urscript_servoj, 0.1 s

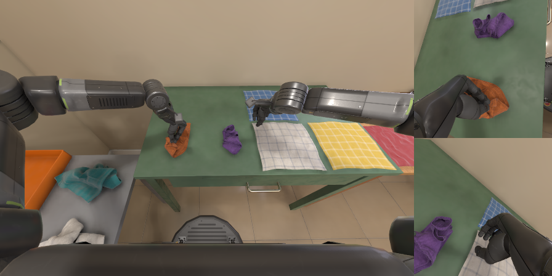R joints 99 53 -108 112 -126 61 -108, 503 -215 967, 0 0 -100, 100 1 0, 20, tips 15 29 124, 21 64 125, 4 65 125, -13 65 121, -28 67 109. L joints 99 36 -113 100 90 -61 18, 436 139 923, -31 31 -90, -63 64 44, 0, tips 14 -39 125, 22 -49 125, 5 -50 125, -13 -46 122, -27 -49 109. Torso joints 330. Base. Head 0 52. Camera 76 -1 1413, 60 0 -80, 0 -100 0
servoj([1.7195, 0.9164, -1.8908, 1.9570, -2.2035, 1.0634, -1.8926]) # right
rq_move(202) # right
set_thumb([0.015, 0.029, 0.124]) # right
set_index([0.021, 0.064, 0.125]) # right
set_middle([0.004, 0.065, 0.125]) # right
set_ring([-0.013, 0.065, 0.121]) # right
set_little([-0.028, 0.067, 0.109]) # right
servoj([1.7285, 0.6284, -1.9676, 1.7498, 1.5695, -1.0627, 0.3192]) # left
rq_move(255) # left
set_thumb([0.014, -0.039, 0.125]) # left
set_index([0.022, -0.049, 0.125]) # left
set_middle([0.005, -0.050, 0.125]) # left
set_ring([-0.013, -0.046, 0.122]) # left
set_little([-0.027, -0.049, 0.109]) # left
set_torso([0.330])
set_base([0.000, 0.000, 0.0000])
set_head([-0.0007, 0.9066])

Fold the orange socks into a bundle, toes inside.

set_thumb([0.015, 0.030, 0.124]) # right
servoj([1.7025, 0.5702, -1.9696, 1.6756, 1.5873, -1.0829, 0.3174]) # left
set_thumb([0.019, -0.072, 0.109]) # left
set_index([0.019, -0.031, 0.117]) # left
set_middle([0.005, -0.042, 0.121]) # left
set_ring([-0.013, -0.047, 0.122]) # left
set_base([0.000, 0.000, 0.0002])
